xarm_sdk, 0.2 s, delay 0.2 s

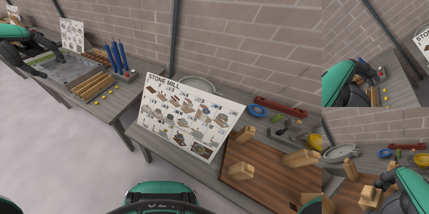R 125 -474 170, 38 63 -67, 88 -47 6, 29, tips 15 23 124, 22 68 125, 5 67 125, -10 43 56, -22 42 51. L 444 329 381, 23 -11 -97, -88 41 -26, 50, tips 15 -14 124, 24 -79 126, 6 -79 126, -10 -40 66, -21 -39 59. Base. Head 0 42. Camera 145 0 550, 64 0 -77, 0 -100 0
right.set_servo_cartesian([125.4, -474.0, 169.5, 175.2, -47.4, 65.7])
right.set_gripper_position(261)
right.move_thumb(15.4, 23.0, 124.0)
right.move_index(22.4, 67.6, 125.0)
right.move_middle(5.4, 67.4, 124.9)
right.move_ring(-9.8, 43.3, 55.6)
right.move_little(-22.0, 41.6, 51.2)
left.set_servo_cartesian([443.9, 328.6, 381.1, -165.2, 0.1, -114.9])
left.set_gripper_position(444)
left.move_thumb(14.9, -14.0, 124.5)
left.move_index(24.1, -79.2, 125.7)
left.move_middle(6.0, -79.1, 125.6)
left.move_ring(-10.0, -40.2, 65.7)
left.move_little(-21.3, -38.6, 59.3)
base.move(0.0, 0.0, 0.0)
head.move(0.0, 42.1)

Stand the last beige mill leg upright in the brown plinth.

right.set_servo_cartesian([111.5, -473.2, 144.9, 179.0, -50.1, 60.3])
right.set_gripper_position(129)
right.move_thumb(20.3, 64.9, 106.1)
right.move_index(20.4, 46.3, 117.1)
right.move_middle(5.1, 46.9, 115.9)
right.move_ring(-9.9, 43.6, 55.4)
right.move_little(-21.6, 41.6, 51.2)
left.set_servo_cartesian([444.1, 328.3, 381.0, -165.2, 0.1, -114.9])
left.set_gripper_position(445)
left.move_thumb(14.6, -14.2, 124.5)
left.move_middle(6.0, -79.0, 125.5)
left.move_ring(-10.1, -40.4, 65.6)
left.move_little(-21.0, -38.7, 59.3)
head.move(0.1, 42.1)
